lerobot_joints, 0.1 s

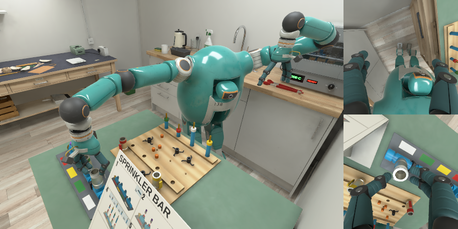R joints 60 89 -40 46 91 -96 99, 413 -693 141, 0 2 -100, -58 -82 -2, 37, tips 0 -28 145, 12 26 146, -12 26 146. L joints 122 61 -63 114 -55 102 -3, 325 97 330, 0 0 -100, 0 -100 0, 126, tips 0 75 145, 12 -74 147, -12 -74 147. Torso joints 466. Base. Camera 899 -597 635, -79 29 -53, 34 94 2
{"right_j1.pos": 60.1, "right_j2.pos": 89.1, "right_j3.pos": -40.1, "right_j4.pos": 46.4, "right_j5.pos": 90.8, "right_j6.pos": -96.4, "right_j7.pos": 99.0, "right_grip.pos": 29, "right_thumb_x.pos": 0.0, "right_thumb_y.pos": -27.9, "right_thumb_z.pos": 145.2, "right_index_x.pos": 11.5, "right_index_y.pos": 26.1, "right_index_z.pos": 146.5, "right_middle_x.pos": -11.5, "right_middle_y.pos": 26.3, "right_middle_z.pos": 146.2, "left_j1.pos": 122.2, "left_j2.pos": 60.7, "left_j3.pos": -63.2, "left_j4.pos": 114.2, "left_j5.pos": -55.1, "left_j6.pos": 101.6, "left_j7.pos": -2.7, "left_grip.pos": 100, "left_thumb_x.pos": 0.0, "left_thumb_y.pos": 75.1, "left_thumb_z.pos": 145.4, "left_index_x.pos": 11.5, "left_index_y.pos": -74.0, "left_index_z.pos": 146.6, "left_middle_x.pos": -11.5, "left_middle_y.pos": -74.0, "left_middle_z.pos": 146.6, "t1.pos": 466.4, "forward.pos": 0.0, "left.pos": 0.0, "turn_left.pos": 0.0}

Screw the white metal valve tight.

{"right_j1.pos": 62.0, "right_j2.pos": 89.3, "right_j3.pos": -43.3, "right_j4.pos": 46.0, "right_j5.pos": 91.9, "right_j6.pos": -96.2, "right_j7.pos": 71.4, "right_grip.pos": 30, "right_thumb_x.pos": 0.0, "right_thumb_y.pos": -28.0, "right_thumb_z.pos": 145.2, "right_index_x.pos": 11.5, "right_index_y.pos": 26.8, "right_index_z.pos": 146.6, "right_middle_x.pos": -11.5, "right_middle_y.pos": 26.3, "right_middle_z.pos": 146.0, "left_j1.pos": 122.3, "left_j2.pos": 60.7, "left_j3.pos": -63.1, "left_j4.pos": 114.2, "left_j5.pos": -55.0, "left_j6.pos": 101.6, "left_j7.pos": -2.7, "left_grip.pos": 100, "left_thumb_x.pos": 0.0, "left_thumb_y.pos": 75.1, "left_thumb_z.pos": 145.4, "left_index_x.pos": 11.5, "left_index_y.pos": -74.0, "left_index_z.pos": 146.6, "left_middle_x.pos": -11.5, "left_middle_y.pos": -74.0, "left_middle_z.pos": 146.6, "t1.pos": 466.2, "forward.pos": 0.0, "left.pos": 0.0, "turn_left.pos": 0.0}
